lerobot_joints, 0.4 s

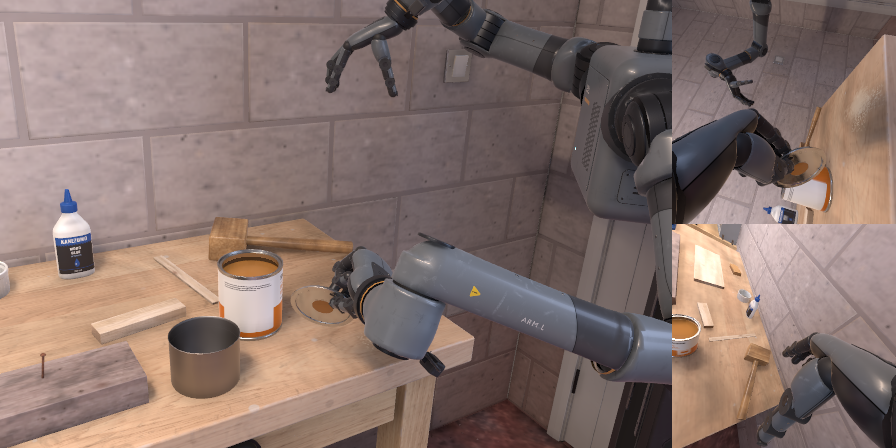R joints 85 58 -49 104 -110 95 -121, 534 -56 370, 0 0 -100, 100 0 0, 96, tips 17 -13 122, 29 106 123, 6 107 125, -18 107 121. L joints -14 38 26 112 115 -75 -106, 471 332 131, 68 -41 -61, 9 87 -48, 0, tips 17 -39 123, 24 -53 125, 6 -53 124, -13 -42 57. Torso joints 731. Camera 309 1091 551, 21 -91 -37, -97 -24 5
{"right_j1.pos": 84.8, "right_j2.pos": 58.3, "right_j3.pos": -48.9, "right_j4.pos": 103.8, "right_j5.pos": -109.8, "right_j6.pos": 94.7, "right_j7.pos": -120.8, "right_grip.pos": 100, "right_thumb_x.pos": 16.8, "right_thumb_y.pos": -12.7, "right_thumb_z.pos": 121.9, "right_index_x.pos": 29.1, "right_index_y.pos": 106.0, "right_index_z.pos": 123.5, "right_middle_x.pos": 5.6, "right_middle_y.pos": 107.0, "right_middle_z.pos": 124.6, "right_ring_x.pos": -18.0, "right_ring_y.pos": 106.8, "right_ring_z.pos": 121.1, "left_j1.pos": -14.5, "left_j2.pos": 37.8, "left_j3.pos": 25.6, "left_j4.pos": 111.8, "left_j5.pos": 115.0, "left_j6.pos": -75.0, "left_j7.pos": -106.1, "left_grip.pos": 0, "left_thumb_x.pos": 16.8, "left_thumb_y.pos": -38.9, "left_thumb_z.pos": 122.9, "left_index_x.pos": 24.0, "left_index_y.pos": -53.4, "left_index_z.pos": 124.8, "left_middle_x.pos": 5.6, "left_middle_y.pos": -53.1, "left_middle_z.pos": 123.7, "left_ring_x.pos": -13.5, "left_ring_y.pos": -42.1, "left_ring_z.pos": 56.6, "t1.pos": 731.3}

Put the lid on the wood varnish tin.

{"right_j1.pos": 84.9, "right_j2.pos": 58.2, "right_j3.pos": -48.9, "right_j4.pos": 103.7, "right_j5.pos": -109.8, "right_j6.pos": 94.7, "right_j7.pos": -120.8, "right_grip.pos": 100, "right_thumb_x.pos": 16.8, "right_thumb_y.pos": -12.7, "right_thumb_z.pos": 121.9, "right_index_x.pos": 29.1, "right_index_y.pos": 105.9, "right_index_z.pos": 123.5, "right_middle_x.pos": 5.6, "right_middle_y.pos": 107.0, "right_middle_z.pos": 124.6, "right_ring_x.pos": -18.0, "right_ring_y.pos": 106.8, "right_ring_z.pos": 121.1, "left_j1.pos": -12.6, "left_j2.pos": 51.1, "left_j3.pos": 18.1, "left_j4.pos": 125.5, "left_j5.pos": 92.9, "left_j6.pos": -71.8, "left_j7.pos": -112.8, "left_grip.pos": 0, "left_thumb_x.pos": 19.7, "left_thumb_y.pos": -59.7, "left_thumb_z.pos": 114.3, "left_index_x.pos": 23.0, "left_index_y.pos": -41.8, "left_index_z.pos": 120.1, "left_middle_x.pos": 5.6, "left_middle_y.pos": -44.6, "left_middle_z.pos": 119.4, "left_ring_x.pos": -13.2, "left_ring_y.pos": -41.3, "left_ring_z.pos": 57.1, "t1.pos": 730.9}
